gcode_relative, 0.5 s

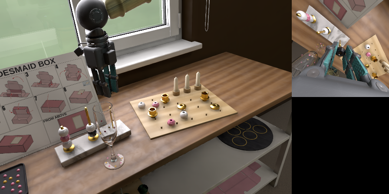R 740 38 950, -1 -1 -100, 10 -99 0, 25. Camera 207 423 1286, 59 -62 -51, -75 -65 -8

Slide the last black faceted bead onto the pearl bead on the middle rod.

G91 G1 X19.2 Y74.8 Z-7.9 A0.1 B-0.2 C0.4 S14.2
